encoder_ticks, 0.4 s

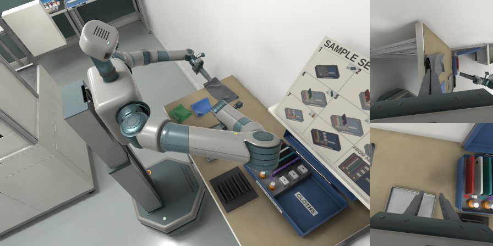R joints 96 47 -121 135 54 -70 96, 500 -223 102, 31 0 -95, 1 -100 0, 51. L joints 34 52 -48 69 133 -65 -7, 619 315 26, 19 -89 -42, 9 -41 91, 2. Torso joints 749. Base. Camera 135 -803 1078, 12 63 -77, 90 -40 -18
3145,2582,670,3582,2665,1257,3145,51,2439,2645,1501,2839,3563,1314,1966,2,749,0,0,2048

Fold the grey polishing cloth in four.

3145,2582,670,3582,2665,1257,3145,51,2511,2682,1422,2943,3417,1372,2126,0,749,0,0,2048
